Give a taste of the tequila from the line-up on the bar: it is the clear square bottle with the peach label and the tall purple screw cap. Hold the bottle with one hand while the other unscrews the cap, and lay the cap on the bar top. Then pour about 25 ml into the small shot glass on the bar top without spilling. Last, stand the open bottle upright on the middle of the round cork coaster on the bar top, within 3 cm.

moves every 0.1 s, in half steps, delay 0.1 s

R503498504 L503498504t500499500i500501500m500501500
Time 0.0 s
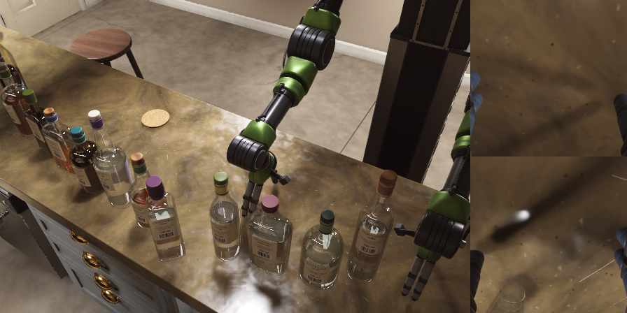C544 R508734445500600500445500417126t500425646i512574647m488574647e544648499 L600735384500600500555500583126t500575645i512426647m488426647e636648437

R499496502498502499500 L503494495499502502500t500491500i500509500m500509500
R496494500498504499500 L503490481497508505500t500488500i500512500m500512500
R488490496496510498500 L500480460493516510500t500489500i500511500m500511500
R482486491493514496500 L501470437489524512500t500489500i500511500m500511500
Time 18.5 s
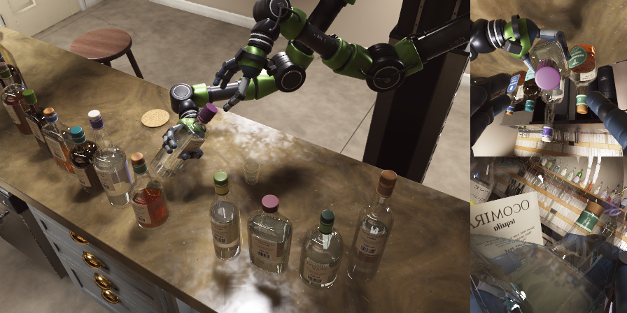C544 R452702460480484403423442525024t500481641i512521643m488522643e534694541 L484667473439579494521508403073t500546646i512455647m488455647e591662493

L458548499506496496500t500496500i500504500m500504500
L465544498t500496500i500504500m500504500
L479534498t500496500i500505500m500505500
L487520498t500495500i500505500m500505500
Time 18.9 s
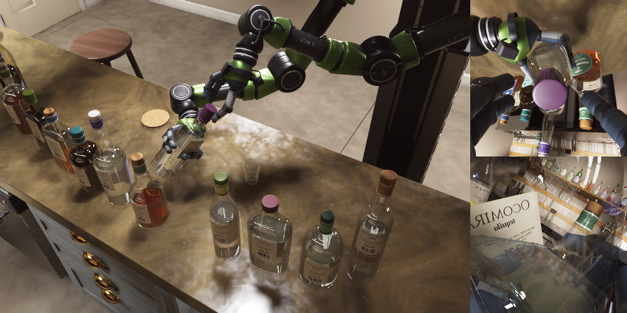C544 R452703460480484403423442525024t500481641i512521643m488522643e534694541 L476675472441580495523511403064t500541646i512460647m488460647e588656493

L497508501t500495500i500505500m500505500
L502502501t500495500i500505500m500505500
Lt500495500i500505500m500505500
Lt500495500i500506500m500506500
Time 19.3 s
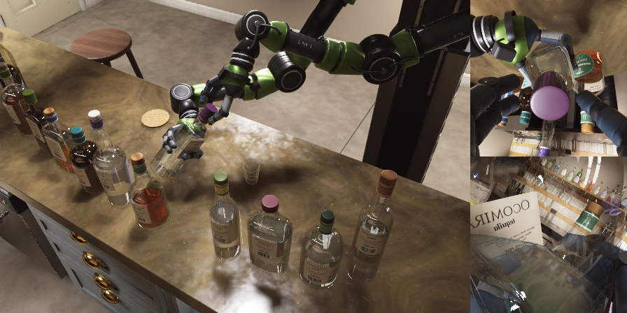C544 R452702460480484403423442525024t500481641i512521643m488522643e534694541 L475677472440580495523511403052t500535646i512466647m488466647e588655492

Lt500494500i500506500m500506500
Lt500494500i500506500m500506500
Lt500494499i500506499m500506499
Lt500494499i500506499m500506499
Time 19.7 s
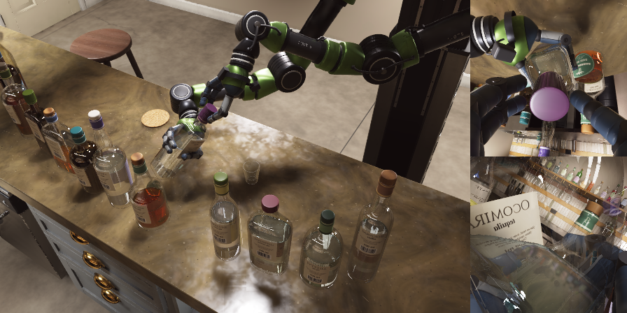C544 R452702460480484403423442525024t500481641i512521643m488522643e534694541 L475677472440580495523511403039t500528646i512472647m488472647e588655492

Lt500494500i500506500m500506500
Li500505500m500505500
Lt500501500i500505500m500505500
Li500502500m500505500
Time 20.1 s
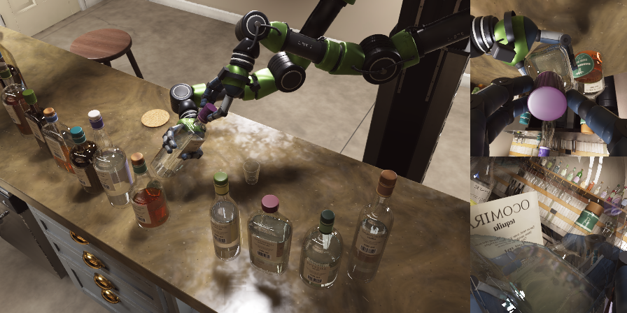C544 R452702460480484403423442525024t500481641i512521643m488522643e534694541 L475677472440580495523511403029t500525646i512478647m488478647e588655492

Li500499500m500505500
Lt500492498i500504499m500503499
Lt500479493i500514495m500512495
Lt500473489i500520493m500518493
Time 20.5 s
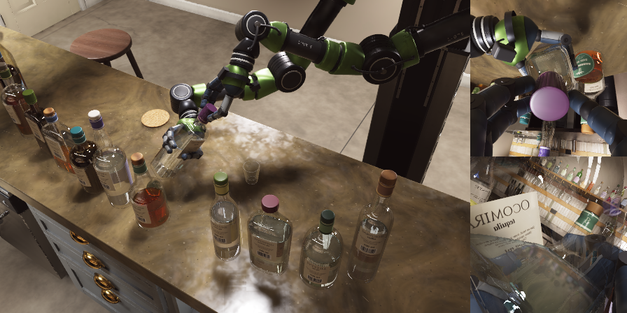C544 R452702460480484403423442525024t500481641i512521643m488522643e534694541 L475677472440580495523511403025t500523645i512480646m488480646e588655492

Lt500476490m500518493
L506496501502498501500m500519493
R504494500503502504500 Li500519493
L506494501502496501500
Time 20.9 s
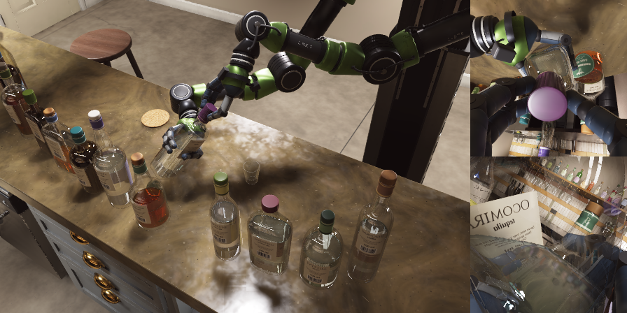C544 R452702460480484403423441525024t500481641i512521643m488522643e534694541 L475677472440580495523511403025t500522644i512480646m488480646e588655492

L506494501506490501500t500474489i500522492m500522491
L504494502513484502500t500471487i500524490m500524490
L504494502519474503500t500468484i500526488m500526488
L504496500523468503500
